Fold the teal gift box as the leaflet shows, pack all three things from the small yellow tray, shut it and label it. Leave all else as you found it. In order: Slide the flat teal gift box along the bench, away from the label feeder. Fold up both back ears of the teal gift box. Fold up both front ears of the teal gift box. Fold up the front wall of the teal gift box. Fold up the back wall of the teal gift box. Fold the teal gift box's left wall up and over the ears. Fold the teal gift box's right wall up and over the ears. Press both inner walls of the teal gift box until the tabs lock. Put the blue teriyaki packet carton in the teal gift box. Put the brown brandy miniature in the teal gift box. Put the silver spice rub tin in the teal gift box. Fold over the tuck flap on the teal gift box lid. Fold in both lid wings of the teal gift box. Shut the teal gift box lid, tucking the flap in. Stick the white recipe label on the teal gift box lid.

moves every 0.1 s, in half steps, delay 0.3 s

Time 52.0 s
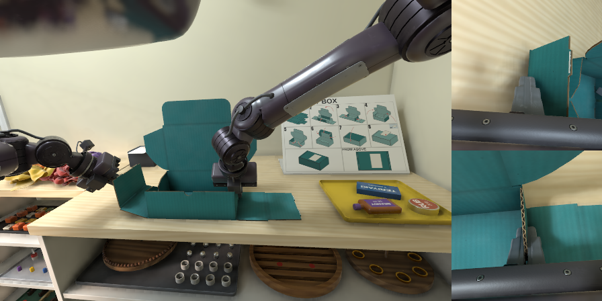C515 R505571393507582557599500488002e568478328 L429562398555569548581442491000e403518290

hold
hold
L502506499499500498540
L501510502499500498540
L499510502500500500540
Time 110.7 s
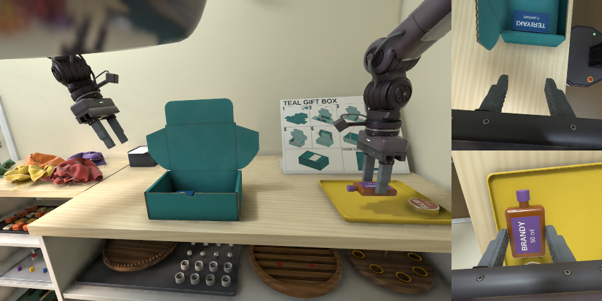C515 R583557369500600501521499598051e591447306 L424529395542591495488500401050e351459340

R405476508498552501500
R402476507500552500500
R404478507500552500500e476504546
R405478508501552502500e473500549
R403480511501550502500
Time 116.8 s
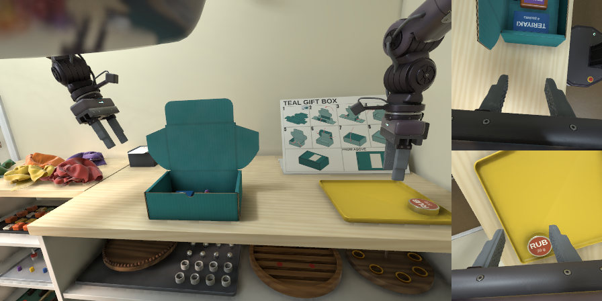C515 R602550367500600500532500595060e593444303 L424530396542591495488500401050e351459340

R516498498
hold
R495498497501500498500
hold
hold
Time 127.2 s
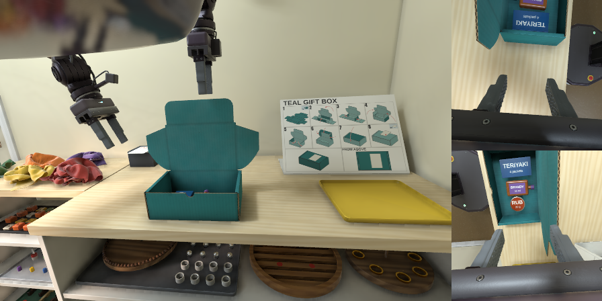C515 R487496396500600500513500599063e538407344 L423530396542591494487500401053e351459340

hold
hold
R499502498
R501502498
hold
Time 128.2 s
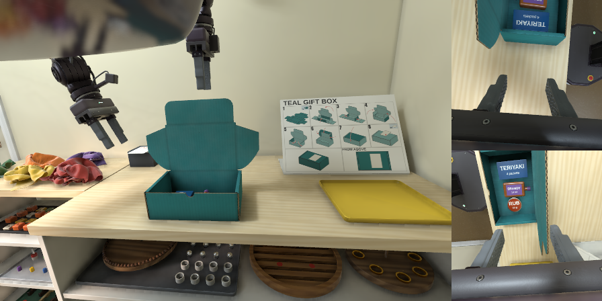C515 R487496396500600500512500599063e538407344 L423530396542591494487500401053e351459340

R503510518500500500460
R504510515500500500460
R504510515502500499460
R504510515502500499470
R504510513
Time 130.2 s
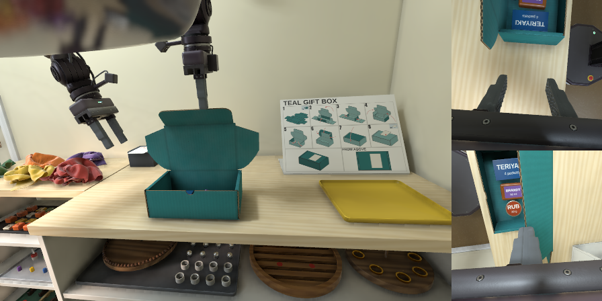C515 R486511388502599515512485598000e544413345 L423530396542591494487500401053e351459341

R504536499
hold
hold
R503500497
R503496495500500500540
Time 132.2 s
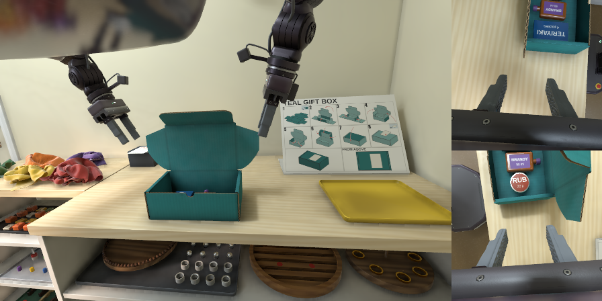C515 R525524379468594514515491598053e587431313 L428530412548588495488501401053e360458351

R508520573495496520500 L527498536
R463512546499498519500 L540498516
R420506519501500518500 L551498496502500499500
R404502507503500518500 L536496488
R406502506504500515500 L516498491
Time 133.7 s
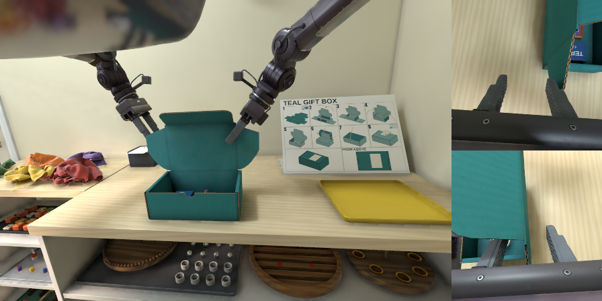C515 R501532402436577509512499599053e575444332 L441530422549587495487501401053e372457360

R499498498
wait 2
R499498498500500500460
R499498498500500500460
R499498496500500500460
hold
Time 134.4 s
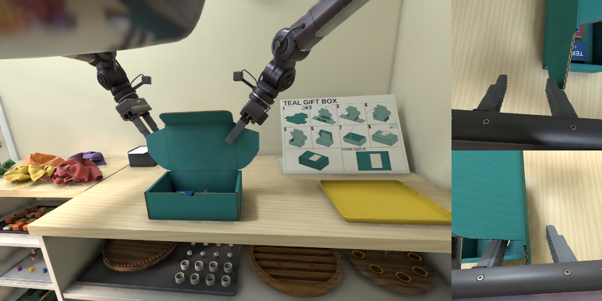C515 R501532402436577508512499599053e575444332 L441530422549587495487501401053e372457360

R501498498502502499460
R501498498502500499473
R501500496500500500500
hold
R499498498
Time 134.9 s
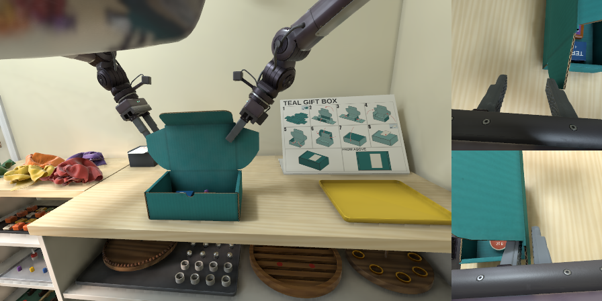C515 R501532402437577509512498599013e576444332 L441530422549587495487501401053e372457360

hold
R499498498 L499500484499500498500
L499500461499500496500
L503500445500500492500
L510502441499500488500
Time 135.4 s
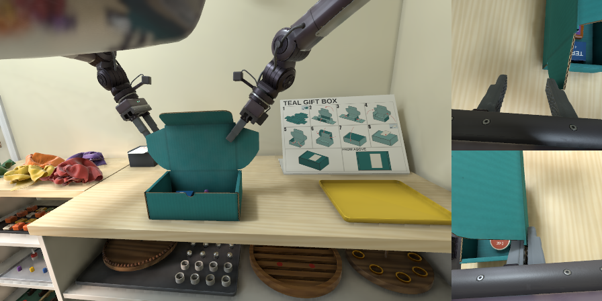C515 R501532402437577509512499599002e575444332 L441530421550586494487501401053e371458359

L522504446498500484500
L536506452498500484500
L548504463498502486500
L555504474499502488500
L559502481
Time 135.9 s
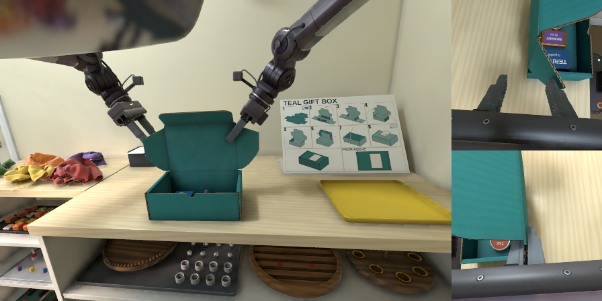C515 R501532402437577508511499599002e575444332 L445531407559580494488501401053e362462350

L558500484
L545498489
L521498494
hold
hold
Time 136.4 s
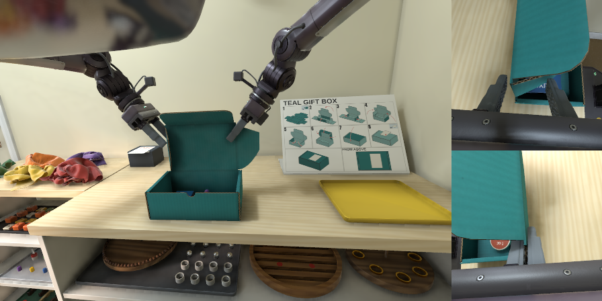C515 R501532402437577509512499599002e575444332 L458532403563577492487501401053e364466352

L501498502499498498460
L502498508499500498460
L501498512502500499460
L501498512
L501498510
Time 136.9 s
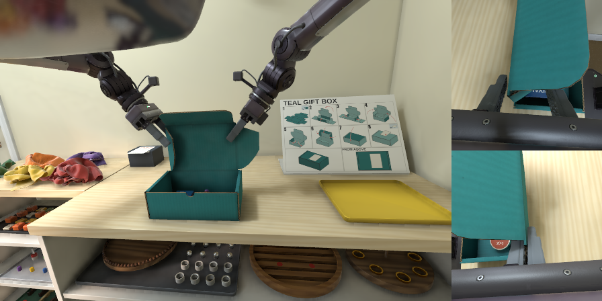C515 R501532402437577509513499599002e575444332 L460532403564576492487501401053e366467353

L501498510500500500462
hold
hold
hold
hold
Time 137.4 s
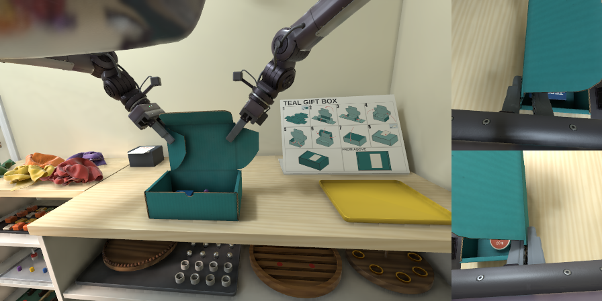C515 R501532402437577509513499599002e576444332 L460532406564577492487501401013e368466354

hold
R499498498500502500540
R499498498500500500540
R501498498500500500540
R499498498500502500540
R499498498500502500536
hold
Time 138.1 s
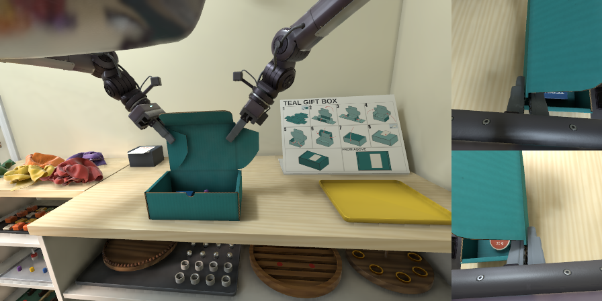C515 R501532402437577508512499599009e575444332 L460532406564577492487501401005e368466354

hold
hold
hold
hold
R507498496
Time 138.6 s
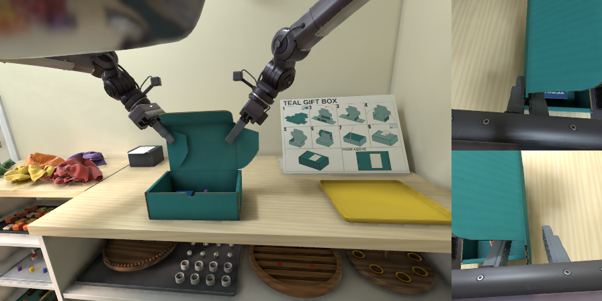C515 R501532402437577509513499599043e575444332 L460532406564577492487501401005e368466354

R543498490500500494500
R581496485499500488500
R598492485498500486500
R600494486498500486500e513476482
R587494500498500486500e499476498 Le504496505
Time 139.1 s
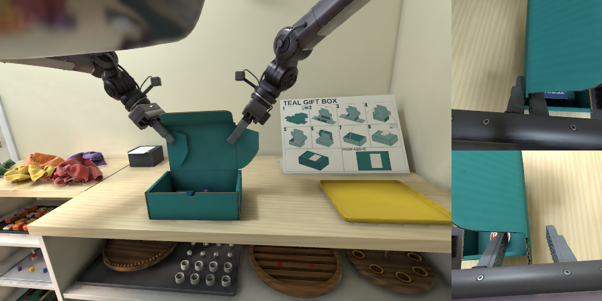C515 R507532401439579509513499599053e578442329 L460532406564577492487501401005e368466354

R568494520499500488500
R535496544499500490500
R501498556
R469498544499500496500
R452498520
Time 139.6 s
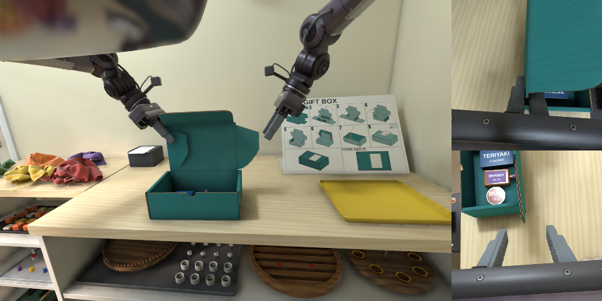C515 R531530403449586508513498599053e578437329 L460532406564577492487501401005e368466354

R458498485501500502500
R473500458502500506500
R479502448503500510500
R471504448502500514500
R458504456501500516500e517516481
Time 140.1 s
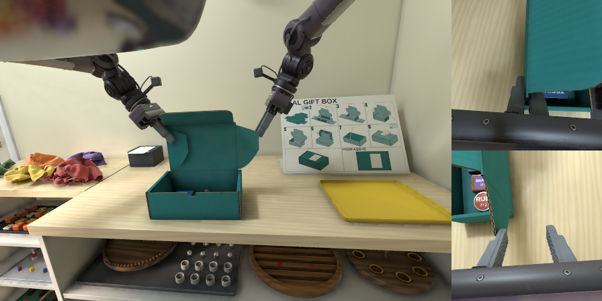C515 R522530408450586507512499599052e575439332 L460532406564576492487501401005e368466354

R449504467502500516500e509516489
R443504481502498514500e499518504
R441504492501500510500e489518513
R441502498e483512521
R444498501
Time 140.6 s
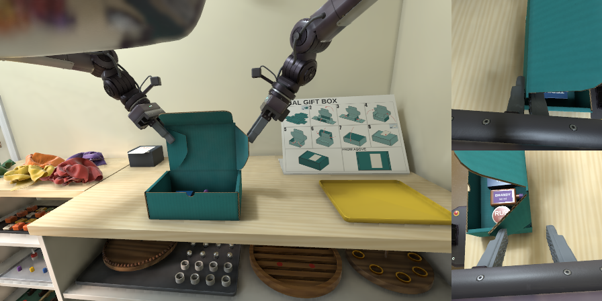C515 R512531397439579509513499599053e580442326 L460532406564577492486502401005e368465355

R465498500
hold
hold
hold
R502498499500500500460
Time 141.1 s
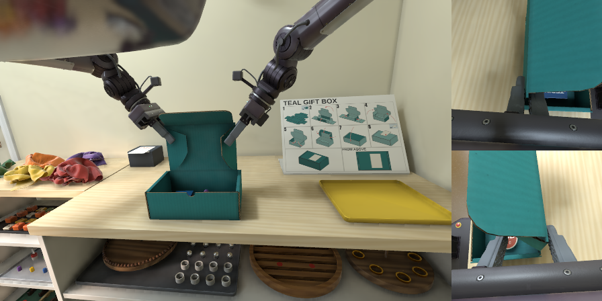C515 R500532397437577509512499599053e578444329 L460532406564577492487501401005e368466354

R501498504500500500460
R500498508500500500460
R501498510
R501500510502500499460
R500500508502500499490
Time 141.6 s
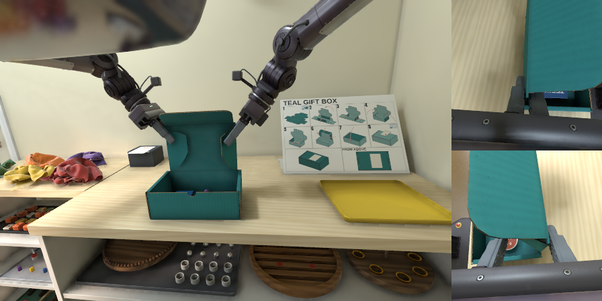C515 R500532398437577509512499599053e577444330 L460532406564577493487501401005e368466354

R500498506500500500492
R499498504500500500493
R500498500500502500493
R499498498500502500493
R499498498500500500493
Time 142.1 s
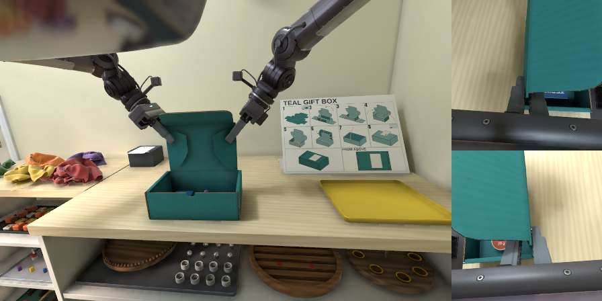C515 R500532401437577508512499599013e576444332 L460532406564577492486501401005e368466355

hold
hold
hold
hold
hold
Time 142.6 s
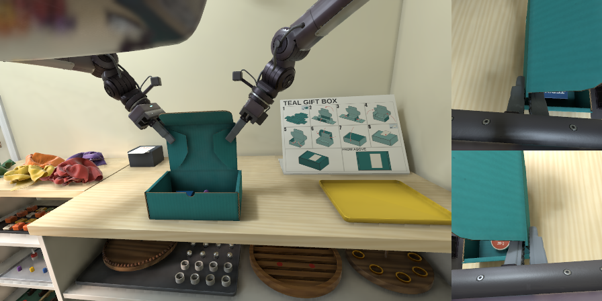C515 R500532401437577508512499599006e575444332 L460532406564577492486501401005e368466355

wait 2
R501500496502502501540 L499498498500498500540
R500500494500502500540 L499498496500498500540
R500498494500502500535 L498498494500498500540
R501498496 L498500494500498500540
R503500495500500500500 L498500494498500501533
R507500494 L494498493
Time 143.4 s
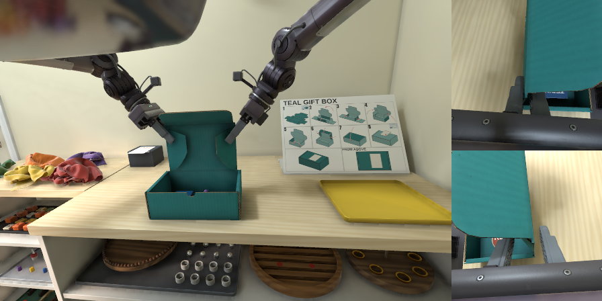C515 R500532401437577509512499599049e576444331 L460532406564577492487501401022e368466354

R526498490499500496500 L472498496501500504500
R549496484498500492500 L448498498502500508500
R563490480499500488500 L432496503501500512500
R565480479500502485500 L432500511502500514500
R541454484504504478500e512458482 L454510536502500520500
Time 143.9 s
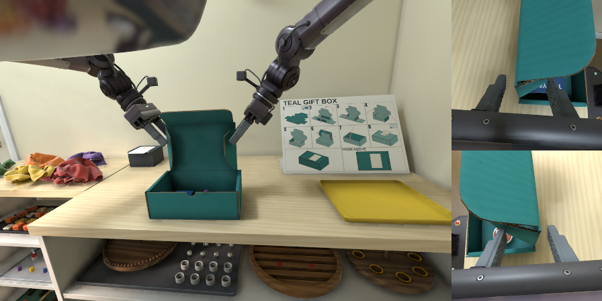C515 R507531399439579508512500599055e578443329 L454532406561579492487500401055e365464352

R515428487509506473500e504446486 L478522560501500527500
R498412492510508470500e496442493 L496526574504500528500
R490412493510508470500 L503530576504500528500
R474422495510506470500 L516530562505500524500
R457438502510504470500 L529530544505500519500
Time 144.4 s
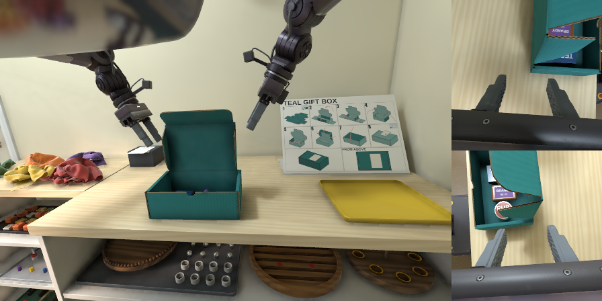C515 R516517395457589515516491598055e582431322 L443536418545589494487500401055e374460360

R434460510511502472500 L545534520
R418478517511502472500e413460573 L562536505
R410490521509504474500e395464576 L569538495
R409492522509502474500e382472569 L570538490499500498500
R409492522511502474500e372480561 L572538490
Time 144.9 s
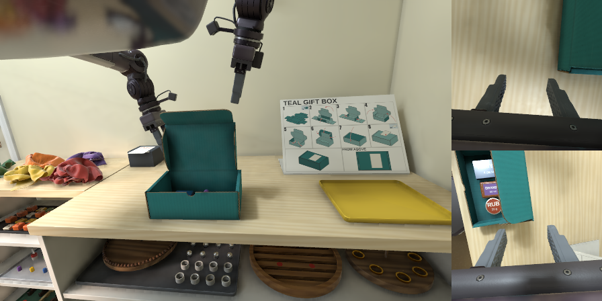C515 R505503397481595525516478596055e574421329 L451544429532595496487500401055e393459368

R416492518510502476500e374488548 L568534489501500498500
R448494508506500486500e420494525 L543518490
R483498499
R501498496 L501496496
hold
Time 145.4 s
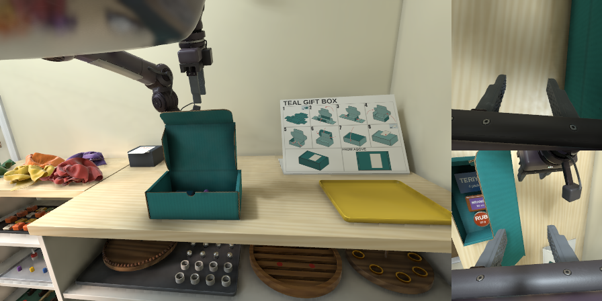C515 R481501404504594533512466593055e542413346 L470555428534594495487500401055e413464368

hold
hold
hold
L497496490
hold
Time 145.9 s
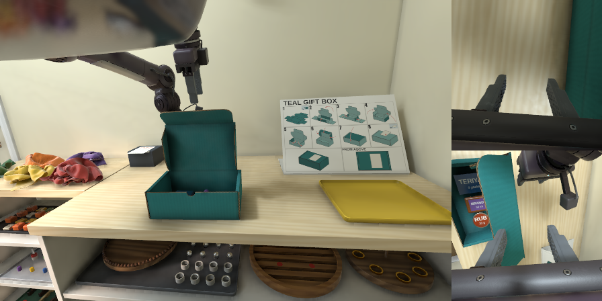C515 R480501403505594534511466593055e539413346 L471555428534594496487500401055e414465368

hold
hold
R501520504
R499542504500498500500 L500498492
R498544484500496500500
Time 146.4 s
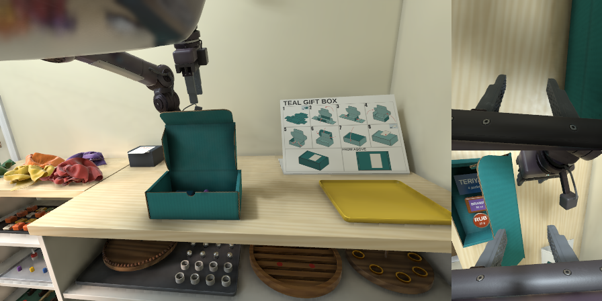C515 R480501403505594534511466593055e539413346 L470555428534594496487500401055e413465368

R495534462
R496530449
R495530445
R495534445e499510504 L500498494
R496536449 L504500491
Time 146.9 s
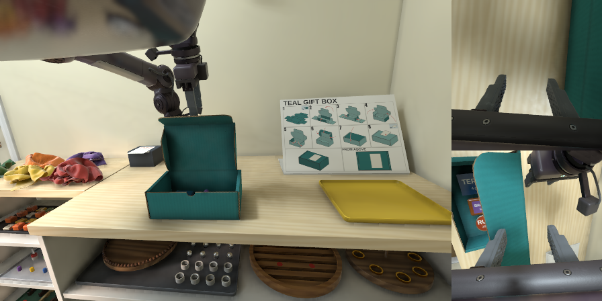C515 R479512398504594534510466593055e540418348 L470555427534594496487500401055e413465368

R496540451 L513504480500498500500
R497542453 L524508468500496500500
R498542455 L531510462
R496542457 L533510462500498500500
R497540459 L532508466
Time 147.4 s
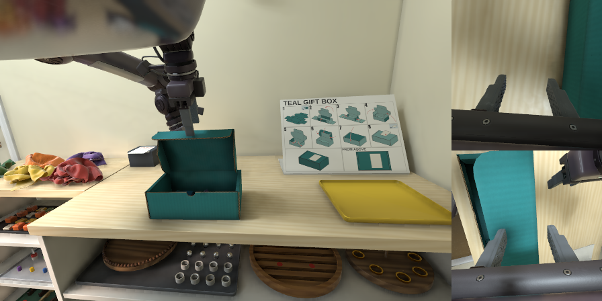C515 R478521386504594534510466593055e539421349 L473556425534594496488500401055e412465368

R497538461 L527508470
R498540470e486522508 L516506477
R498546478e486526508 L506506484
R500544494e491528507 L499504490
R502538508e495528505 L498502494
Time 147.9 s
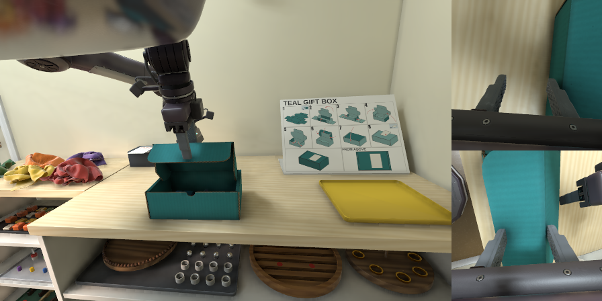C515 R477533374504594534510466593056e536428352 L481559416534594497489500401055e410470366

R504528522e497516503
R504520530e501514502
R504516530e502514501
R505518524e499516502
R503522510e495518504
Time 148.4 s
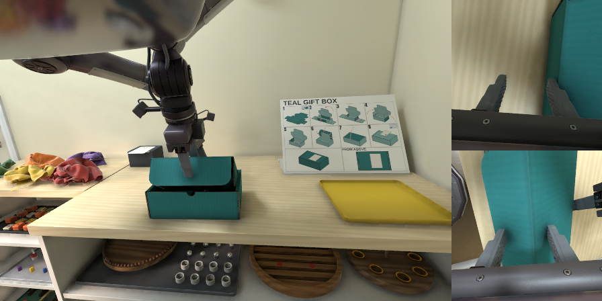C515 R477543377504594533510466594056e534434354 L481559415534594497489500401055e409470366

R502524499e496514501
R500526494
R499524490
R500516492
R501506496
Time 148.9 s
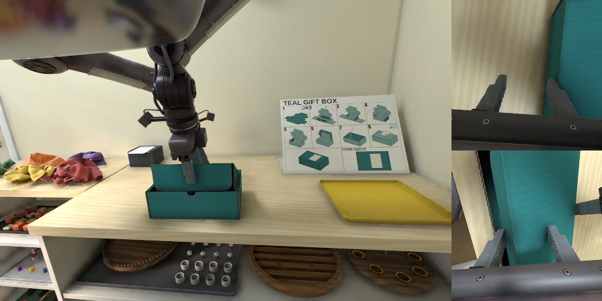C515 R477549379504594534510466594057e533438354 L481559416534594497489501401055e409470366

hold
hold
R500500492500500500533
R499498484
R498498478
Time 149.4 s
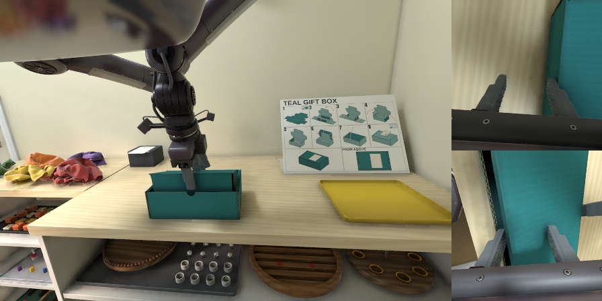C515 R477551378504594534510465593057e533439354 L481559415534594497489500401055e409470366

R498498478
R500498485
R500498492
R499500496
R499504496
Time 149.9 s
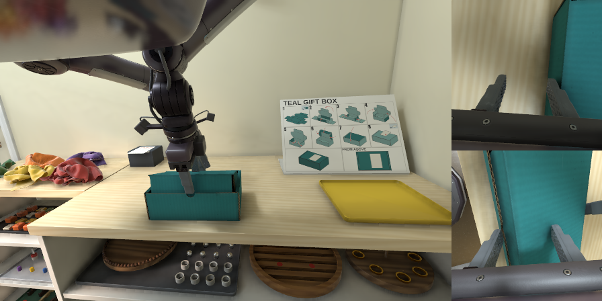C515 R477551374504594535510465593081e532439354 L481560415534594496489500401055e409471366

R500512494
R500520494
R500526494
R500532494
R501530496
